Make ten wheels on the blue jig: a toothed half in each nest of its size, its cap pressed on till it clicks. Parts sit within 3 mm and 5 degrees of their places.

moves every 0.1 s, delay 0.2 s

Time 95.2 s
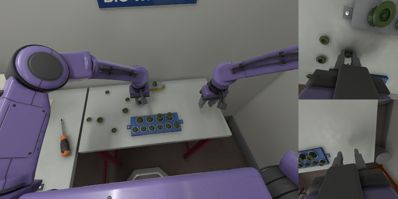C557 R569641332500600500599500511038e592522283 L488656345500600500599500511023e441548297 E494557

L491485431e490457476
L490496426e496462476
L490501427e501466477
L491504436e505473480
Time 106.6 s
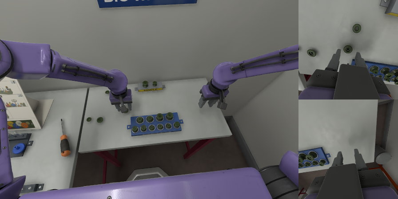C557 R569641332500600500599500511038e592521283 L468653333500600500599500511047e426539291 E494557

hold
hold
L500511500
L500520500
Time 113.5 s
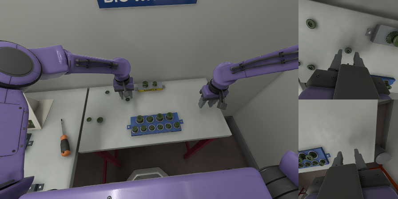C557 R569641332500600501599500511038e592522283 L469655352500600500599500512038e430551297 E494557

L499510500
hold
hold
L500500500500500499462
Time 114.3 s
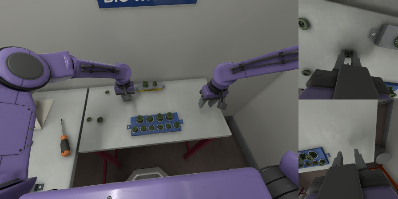C557 R569641332500600500599500511038e592522283 L469660352500600500599500512024e430554298 E494557

hold
L501488498
L504476495e495484494
L511464485e496472490
L520463473e500467487
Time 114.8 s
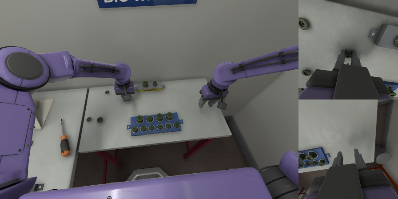C557 R569641332500600500599500511038e592522283 L470656351500600500599500512024e430552298 E494557

L529471462e508467487
L536483454e516471488
L539493450e521476490
L540498448e525479490
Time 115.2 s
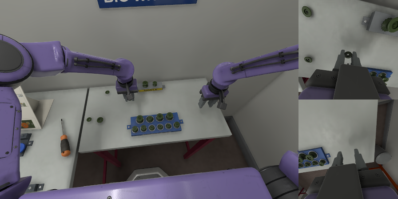C557 R569641332500600500599500511038e592522283 L479647340500600501599500512024e431541294 E494557

L540500448e528481490
L540500448e530483489
L539501448e532485489
L539502449e533487488
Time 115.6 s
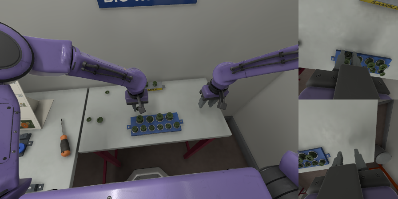C557 R569641332500600500599500511038e592522283 L492647324500600500599500512024e440535290 E494557

L533503456e531491490
L526504465e525494492
L516503478
L508502489
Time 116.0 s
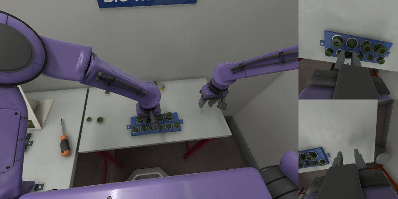C557 R568641332500600500599500511038e592522283 L502648311500600500599500512024e450531287 E494557

hold
hold
hold
L500505500
L501510501
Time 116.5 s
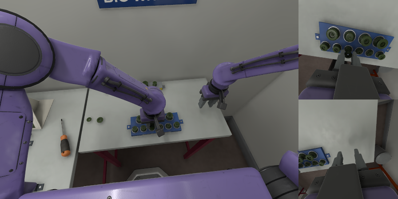C557 R569641332500600500599500511038e592522283 L504649308500600500599500512024e452531286 E494557

L501514501
L500514501
L500513501
L500513500
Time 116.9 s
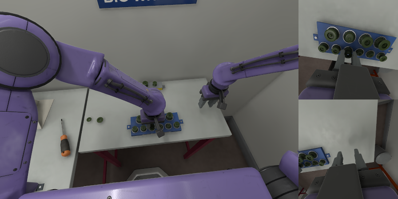C557 R569641332500600500599500511038e592522283 L504652309500600500599500512024e454533287 E494557

L500512499
L500514500
hold
hold
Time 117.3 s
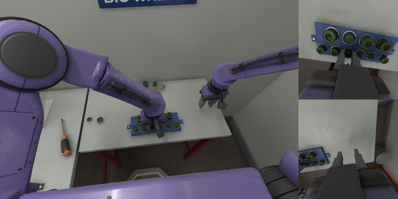C557 R569641332500600501599500511038e593522284 L504654310500600501599500512024e456534289 E494557

hold
L500508500
L500502500
L500500500
L500500500499500500510
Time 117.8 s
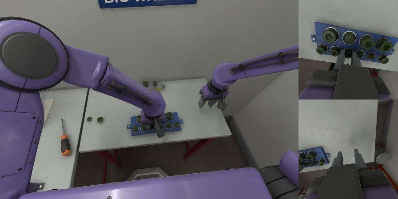C557 R569641332500600501599500511038e592522283 L504654309500600500599500512024e455534288 E494557

L500500500500500500507
L499498499
L494487500e489492498
L485477502
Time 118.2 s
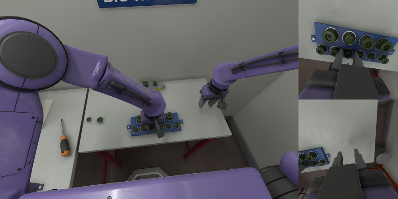C557 R569641332500600500599500511038e592522283 L504654309500600500599500512031e455533288 E494557

L466476506
L447481509500500500517
L432490511e446488493
L426496512e443492493
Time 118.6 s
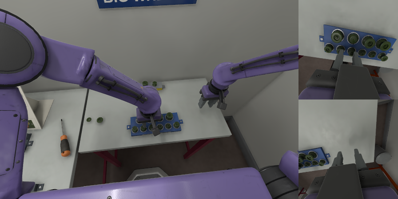C557 R568641332500600500599500511038e592522283 L496647310500600500599500511048e446529286 E494557

L424500512e442497492
L424501512e444499489
L424501512e444501487
L425502512e446504485
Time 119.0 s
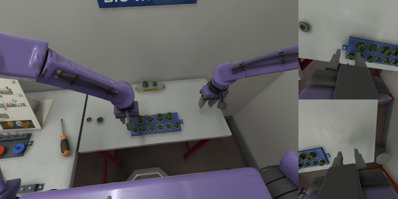C557 R569641332500600500599500511038e593522283 L472646314501600500599499512048e428526283 E494557

L425506513e448508485
L428512512e454513487
L440518510
L456522507
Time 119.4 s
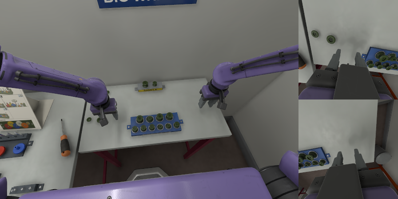C557 R569641332500600500599500511038e593522283 L449647318501600500599499511048e410529278 E494557

L475517505
L489510502
hold
hold
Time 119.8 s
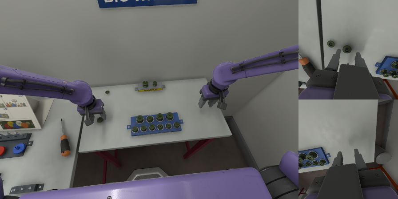C557 R569641332500600500599500511038e593522283 L437653319500600500599500512048e405533278 E494557

L500500500
hold
L500506501
L500516501
L499522500
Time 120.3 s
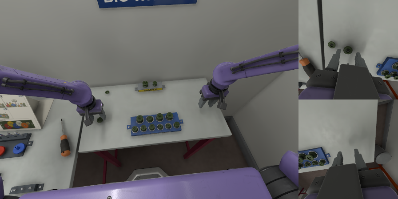C557 R569641332500600501599500511038e592522283 L437653319500600500599500512048e405533278 E494557

L499520500
L499513500
hold
hold
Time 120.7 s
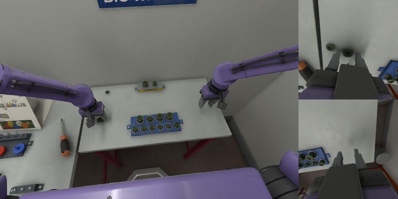C557 R569641332500600500599500511038e592522283 L437659320500600500599500512048e407536282 E494557

hold
L500501500500500500460
L500501500500500500460
L500500500500500500460
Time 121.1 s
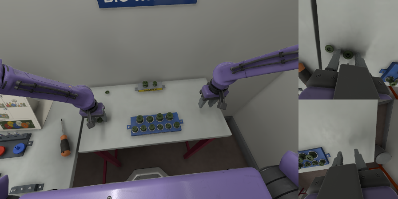C557 R569641332500600501599500511038e592522283 L437660320500600500599500512048e407536282 E494557

L500500500500500500490
L500500500500500500490
L500500500500500500490
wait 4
L502486500e495494492
L507472500e494486486
L522460500e502479485
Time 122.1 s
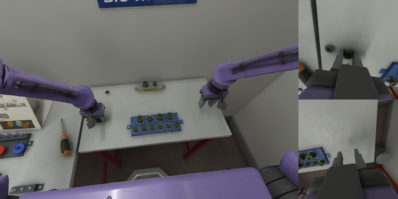C557 R569641332500600500599500511038e592522283 L437659320500600500599500512031e407536282 E494557

L538458500e514478491
L556469499e531483503
L567482500e542490513
L574494500e550497519
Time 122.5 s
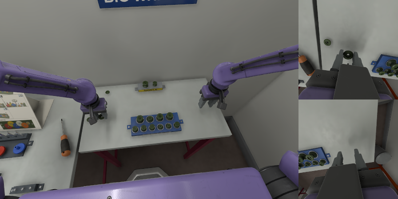C557 R569641332500600501599500511038e593522283 L449647320500600500599500512031e410529279 E494557

L576499500e552502520
L576500499e553505518
L576500499e553507516
L576501499e553510514
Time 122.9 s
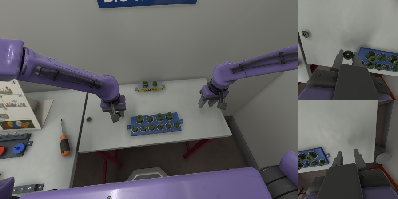C557 R569641332500600500599500511038e592521283 L470646320499600500599501512031e426528284 E494557

L575502500e552513512
L565503500e545514509
L551504500
L532503500
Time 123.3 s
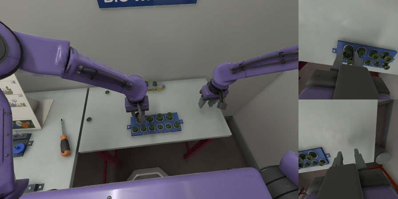C557 R569641332500600501599500511038e592522283 L493646320499600500599501512031e443532289 E494557

hold
hold
hold
hold
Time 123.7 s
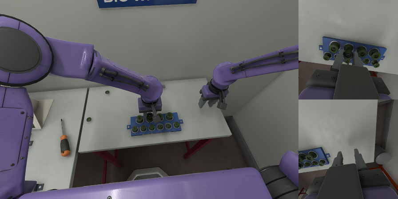C557 R569641332500600501599500511038e592522283 L502647320500600500599500512031e449534290 E494557

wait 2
L500505500
L500511501
L500515501
L500516501
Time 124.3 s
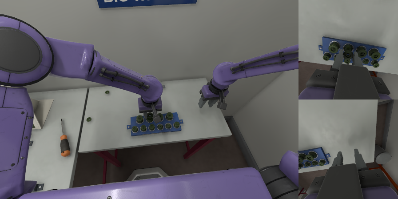C557 R569641332500600501599500511038e592522283 L502648320500600500599500512031e449535290 E494557

L500515500
L500515499
L500514500
L500518500
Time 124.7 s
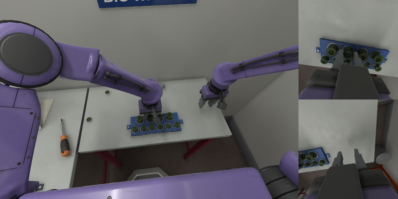C557 R569641332500600501599500511038e592522283 L502652320500600500599500512031e451537291 E494557

L500518500
hold
hold
L500509500
